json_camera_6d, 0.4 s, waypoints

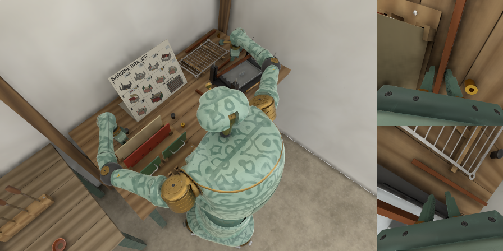R 282 -447 1466, 2 28 96, -1 -96 28, 25. L -346 110 1231, 24 64 73, -74 -37 56, 25. Base. Camera 1912, -4 -52 -85
{"right": {"position": [0.282, -0.447, 1.466], "rotation": [-1.000, 0.016, 0.018, -0.010, -0.960, 0.281], "gripper": 0.025}, "left": {"position": [-0.346, 0.110, 1.231], "rotation": [-0.625, 0.680, -0.384, -0.743, -0.366, 0.560], "gripper": 0.025}, "base": [0.000, 0.000, 0.000]}

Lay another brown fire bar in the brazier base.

{"right": {"position": [0.283, -0.446, 1.467], "rotation": [-1.000, 0.020, 0.018, -0.014, -0.960, 0.279], "gripper": 0.025}, "left": {"position": [-0.347, 0.109, 1.230], "rotation": [-0.625, 0.680, -0.383, -0.743, -0.367, 0.560], "gripper": 0.000}, "base": [0.000, 0.000, 0.000]}
